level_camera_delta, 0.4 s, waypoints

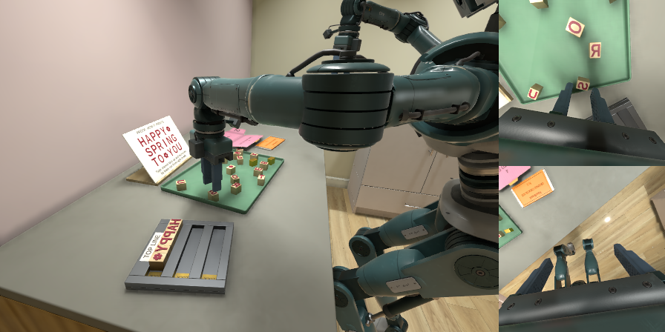R 335 61 919, 0 100 0, 64 0 77, 110. L -81 284 494, 0 100 0, 63 0 -78, 33. Base. Camera 338, 1 43 90, 100 -3 0

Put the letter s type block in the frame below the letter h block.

R500500500 L499525496499503501500 B500500500
